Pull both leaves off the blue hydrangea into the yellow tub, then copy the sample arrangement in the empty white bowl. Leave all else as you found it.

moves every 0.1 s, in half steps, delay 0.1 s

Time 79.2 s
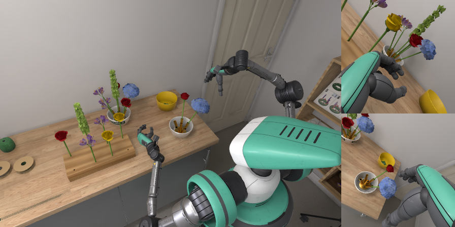C543 R560654461501600500450501587096t515488623i521606624m504606625r487607622l472604602e646647449 L478732458517515597598501483022t515472624i524434626m506435625r490460566l479461560e497739323

L420508418509468501500e572536461
L420510418507464500500e570534470
L422510419507462500500e573532484
L422510419506462502500e578534499
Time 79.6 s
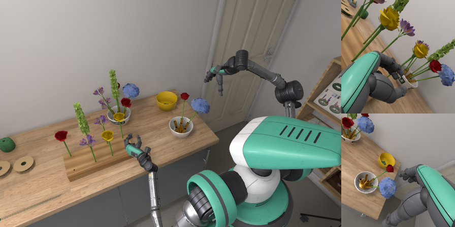C543 R560654461501600500450501587096t515488623i521606624m504606625r487607622l472604602e646647449 L461733441496508600600503504022t515472624i524434626m506435625r490460566l479461560e509745314

L422512419504460501500e568528507
L422514422501458498500
L420512425499458497500
L420512430499460497500e521510523
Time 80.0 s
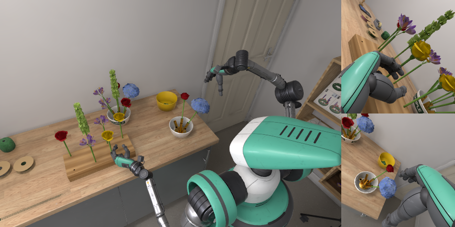C543 R560654461501600500451501587096t515488623i521606624m504606625r487607622l472604602e646647449 L444734424469505595595503531022t515472624i524434626m506435625r490460566l479461560e521750314

L421512435498460496500e508508527
L426510448498464496500e497506534
L433512463498470496500e490504537
L446510483498478496500
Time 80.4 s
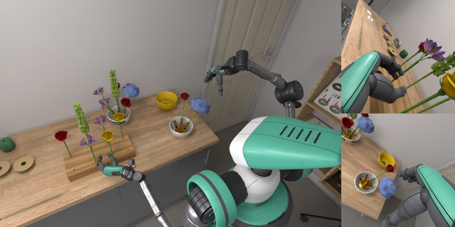C543 R560654461501600500450500587096t515488623i521606624m504606625r487607622l472604602e646647449 L426737410445507583584502555022t515472624i524434626m506435625r490460566l479461560e523752318

L462506499499484497500
L479502503
hold
L500500500
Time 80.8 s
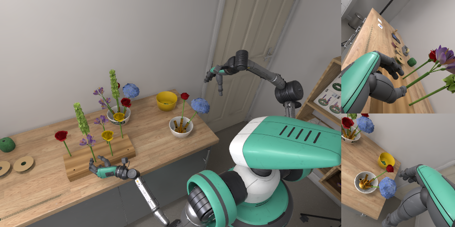C543 R560654461501600500451500587096t515488623i521606624m504606625r487607622l472604602e646647449 L417738408436508576577501564022t515472624i524434626m506435625r490460566l479461560e521752325

hold
hold
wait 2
L499500502
hold
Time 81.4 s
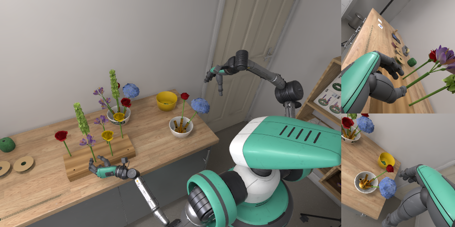C543 R560654461501600500450501587096t515488623i521606624m504606625r487607622l472604602e646647449 L417738408436508576577501564022t515472624i524434626m506435625r490460566l479461560e521752325

L500500500
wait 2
L494500513
L488500526
L481500533
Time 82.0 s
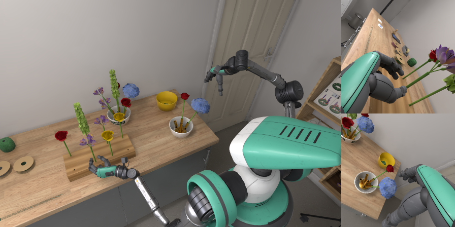C543 R560654461501600500450500587096t515488623i521606624m504606625r487607622l472604602e646647449 L416738409436508576577501564022t515472624i524434626m506435625r490460566l479461560e520752326

L481502533t500497500i499504500m500503500
L482502527t500496499i499503499m500502499r500500499
L488502518t500495499i499503499m500502499r500500497l500500498
L492500509t500499500i500501500r499500500l501500500
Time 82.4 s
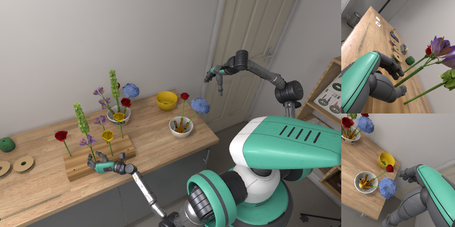C543 R560654461501600500451501587096t515488623i521606624m504606625r487607622l472604602e646647449 L412738416436508576577501564018t515469624i524437626m506437625r490460566l479461560e517751333

Lt500498500i500502500m500502500r500500499l500500499
Lr500499498l500499498
Lt500500501m500500501r500500501l500500501
Lt500497500i500504500m500504500
Lt500496500m500504500
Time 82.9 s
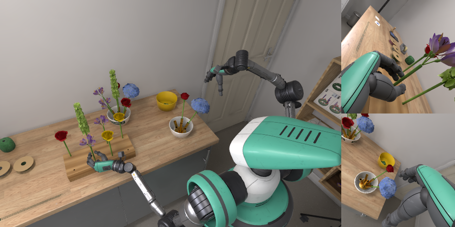C543 R560654461501600500451500587096t515488623i521606624m504606625r487607622l472604602e646647449 L411739417436508576577501564013t515467624i523440625m506439625r490460564l479460558e516750334

Lt500495500i500504500m500505500
Lt500496500i500504500m500504500
Lt500496500i500504500m500504500
Lt500501500i500505500m501500500
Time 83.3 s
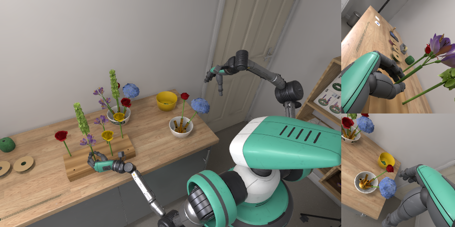C543 R560654461501600500451501587096t515488623i521606624m504606625r487607622l472604602e646647449 L411739417436508576577501564005t515463625i523444625m506443625r490460566l479461560e516750334

Lt500496498i500501499m500501499l500500499
Lt501494498m500501499r500499498l500500498
Lt501492498i500500499m500502499r500500497l500500497
Lt500494499i500502500r500500497
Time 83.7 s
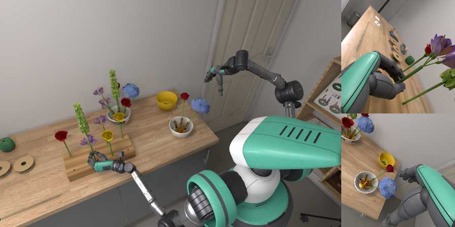C543 R560654461501600500450501587096t515488623i521606624m504606625r487607622l472604602e646647449 L411739417436508576577501564003t515463624i524445625m506444625r490460566l479461559e516750334

Lt500496499m500503499r500500497l501499498
Li499503499l500499498
Lt500497499i499502499m500502499
Lt500499500i500500499m500501500r500500501l500501500
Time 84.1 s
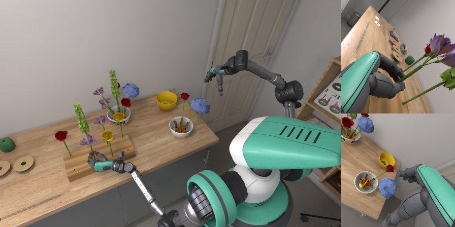C543 R560654461501600500450500587096t515488623i521606624m504606625r487607622l472604602e646647449 L411739417436508576577501564003t515462624i524445626m507444625r490460562l479460556e516750334

Lt501500500i501499500m500499500l500501501
Lt500501500i500498500m500498500
Lt500501500i500497501m500497500l500500501
Lt500502500i500497501m500497500
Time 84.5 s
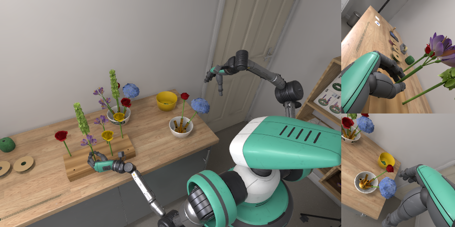C543 R560654461501600500450501587096t515488623i521606624m504606625r487607622l472604602e646647449 L411739417436508576577501564005t515463625i524444625m507443625r490460563l478461556e516750334

Lt500504500i500495500m500496500r500500501
Lm500498500r500500502l501500502
Lr500500502
Li500499500r500500502
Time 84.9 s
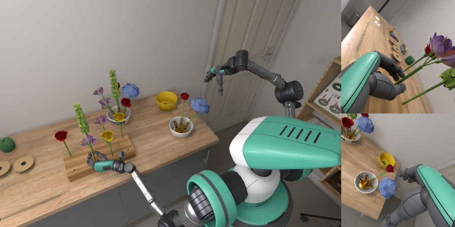C543 R560654461501600500451500587096t515488623i521606624m504606625r487607622l472604602e646647449 L411739417436508576577501564013t515466625i524439625m507439625r490460564l478461557e516750334

Ll500500501
L501500498r500500501
L502500497t500496500i500503500m500503500l500500501
Lt500494500i500505500m500505500
Li500506500
